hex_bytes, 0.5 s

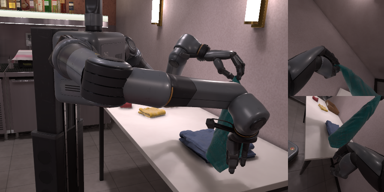R 278 380 697, -1 100 0, 33 0 95, 30, tips 17 23 124, 26 70 125, 6 70 125, -15 70 121. L 334 154 914, 52 82 -25, -73 57 36, 0, tips 17 -43 121, 24 -57 124, 6 -56 123, -13 -53 121. Base. Camera 1367, 1 25 97, 100 -4 0

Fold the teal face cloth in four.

800800800800800800AFF800800800800800800800800800800800800800800800800800800FFF800800800800800800800800800800800800800800800
